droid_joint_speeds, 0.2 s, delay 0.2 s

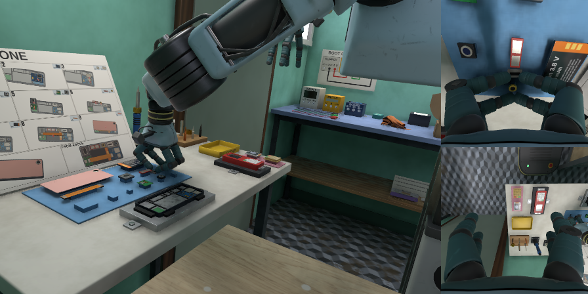R joints -9 126 16 130 122 -72 -47, 355 -271 1122, 0 0 -100, 0 100 0, 112, tips 19 -66 131, 19 66 131, -19 66 131, -19 -66 131. L joints 49 14 -67 66 -129 78 50, 518 55 820, 4 -8 -100, 100 8 4, 10, tips 19 13 109, 19 -13 108, -19 -6 108, -19 6 108. Torso joints 775. Base. Camera -9 659 1119, 49 -83 -26, -84 -53 11

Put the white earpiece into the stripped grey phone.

[0.00, 0.00, 0.00, 0.00, 0.00, 0.00, 0.00, 0.00, 0.000, 0.000, 0.000, 0.000, 0.000, 0.000, 0.000, 0.000, 0.000, 0.000, 0.000, 0.000, 0.04, 0.13, 0.02, 0.27, 0.07, 0.16, -0.03, 1.00, 0.000, 0.000, 0.000, 0.000, 0.000, 0.000, 0.000, 0.000, 0.000, 0.000, 0.000, 0.000, 0.000, 0.000, 0.000, 0.00]
